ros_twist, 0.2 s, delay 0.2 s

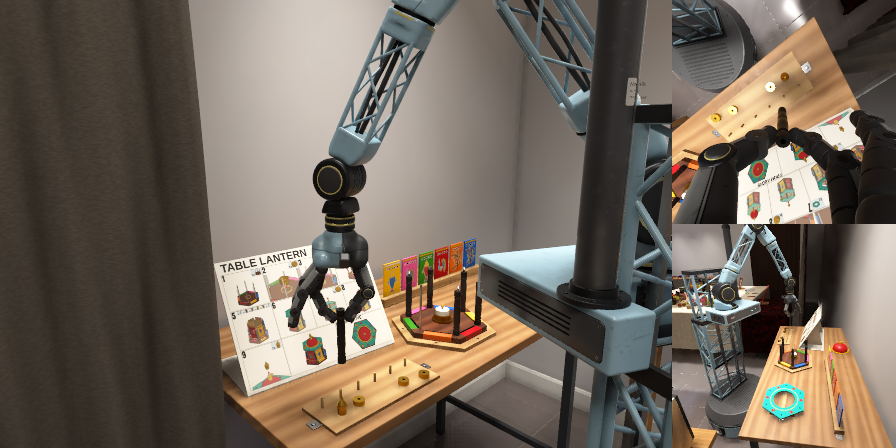R 325 454 994, 1 2 -100, 24 97 2, 12, tips 0 -20 175, 30 94 176, 0 15 178, -30 94 176. Base. Camera -551 698 1377, 94 -26 -21, -27 -96 -2

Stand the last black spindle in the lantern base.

twist: {linear: {x: 0.130, y: -0.181, z: 0.069}, angular: {x: 0.02, y: 0.00, z: 0.09}}
gripper: {position: 0.000}
thumb: {thumb_x: 0.000, thumb_y: 0.000, thumb_z: 0.000}
index: {index_x: 0.000, index_y: 0.000, index_z: 0.000}
middle: {middle_x: 0.000, middle_y: 0.000, middle_z: 0.000}
ring: {ring_x: 0.000, ring_y: 0.000, ring_z: 0.000}
cmd_vel: {linear: {x: 0.000, y: 0.000}, angular: {z: 0.00}}
